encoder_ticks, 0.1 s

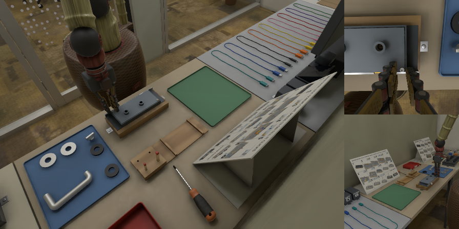R joints 40 -5 39 117 1 29 -30, 321 -244 888, 0 0 -100, -19 -98 0, 15. Torso joints 192. Base. Camera 826 -517 1479, -39 50 -77, 80 60 -1
2507,1990,2494,3378,2057,2377,1707,15,192,0,0,2048

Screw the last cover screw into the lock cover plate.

2509,1992,2493,3374,2051,2379,1368,15,192,0,0,2048
